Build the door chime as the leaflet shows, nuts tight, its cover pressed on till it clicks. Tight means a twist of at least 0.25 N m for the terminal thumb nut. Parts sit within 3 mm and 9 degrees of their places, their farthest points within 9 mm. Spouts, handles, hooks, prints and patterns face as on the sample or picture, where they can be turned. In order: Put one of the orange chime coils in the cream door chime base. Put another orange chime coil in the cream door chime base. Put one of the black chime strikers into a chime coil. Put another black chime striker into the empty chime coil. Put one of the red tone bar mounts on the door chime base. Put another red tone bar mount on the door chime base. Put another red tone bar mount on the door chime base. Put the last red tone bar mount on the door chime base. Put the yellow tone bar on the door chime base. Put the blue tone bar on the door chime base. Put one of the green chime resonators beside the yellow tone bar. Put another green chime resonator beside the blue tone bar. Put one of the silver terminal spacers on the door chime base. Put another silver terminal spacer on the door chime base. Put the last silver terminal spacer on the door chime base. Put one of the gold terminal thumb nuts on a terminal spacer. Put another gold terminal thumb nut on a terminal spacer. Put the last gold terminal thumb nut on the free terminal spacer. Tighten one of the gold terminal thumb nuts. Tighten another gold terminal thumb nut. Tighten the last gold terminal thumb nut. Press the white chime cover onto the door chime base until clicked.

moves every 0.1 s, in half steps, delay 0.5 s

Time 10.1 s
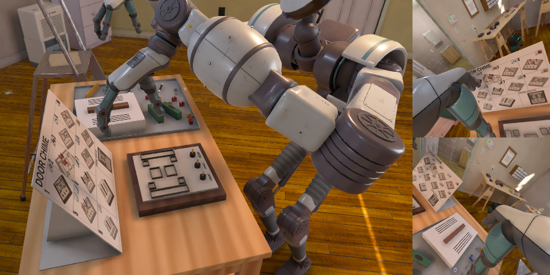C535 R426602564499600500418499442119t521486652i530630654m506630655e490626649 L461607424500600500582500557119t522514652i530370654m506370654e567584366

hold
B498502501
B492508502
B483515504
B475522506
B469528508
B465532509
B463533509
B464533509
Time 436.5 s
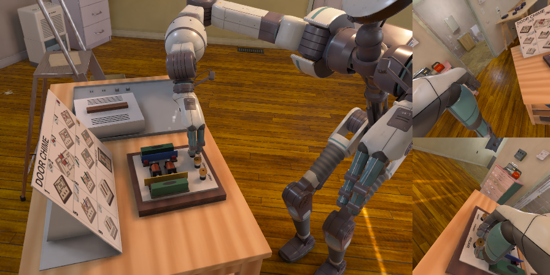C535 R496660471498600500527501404026t521535653i533581654m509581655e499590606 L580607370500600500573500569119t522514652i530370654m506370654e701592351

R501512494502384498500e467502379
R500514496504416499500e478500405
R500504498504462499500
hold
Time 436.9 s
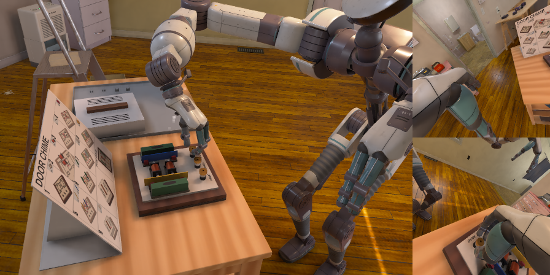C535 R495660471498600499576501435026t521534653i533581654m509581655e493591594 L580606370500600500573500569119t522514652i530370654m506370654e701592351

hold
Ri501501500m500499500
Rt500503500i501497500m500495500
Rt500504500
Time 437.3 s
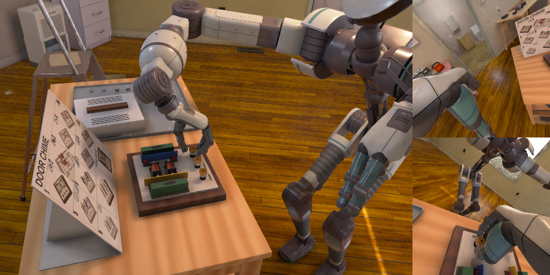C535 R495663470499600498600501505026t521534653i533581654m509581655e487592573 L580607370500600500573500569119t522514652i530370654m506370654e701592351

Ri500496500m500495499
R500500502t500504500i500496500
Rt500503500i500496500m500498500
Rt501506499i499498500m500497499
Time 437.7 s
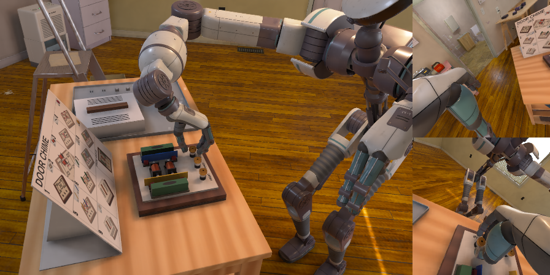C535 R495662471500600499600500509026t521535653i533581654m509581655e486591571 L580606371500600500573500569119t522514652i530370654m506370654e701592351

Rt502514496i498495498m500492497
Rt502520493i498492497m499490495
Rt502517494i499493497m499491496
R500500500t502517495i499492498m499490497
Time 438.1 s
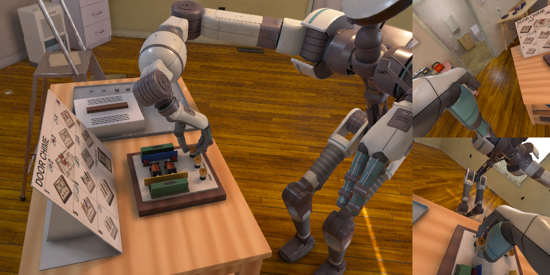C535 R495662470500600499600500508018t521538653i534577654m509576654e486591571 L580607370500600500573500569119t522514652i530370654m506370654e701592351

R502500502500530502500m500490497
R501500504502570502500e516500570
R499500506500598502500t501518494i499492497m500491496
R499500506500604502500e531496605
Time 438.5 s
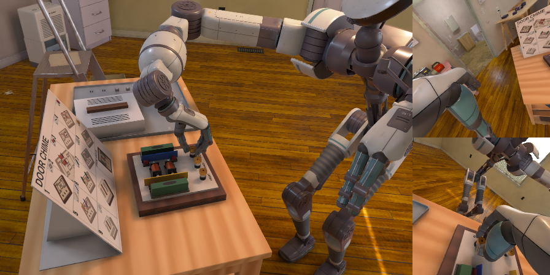C535 R495663470500600499600500508013t521541652i533575654m509575654e486591571 L580607370500600500573500569119t522514652i530370654m506370654e701592351

R501500504498602502500
R501500504498598502500t502516495i499494498
R501500504496590501500e534496581
R502500502496578501500
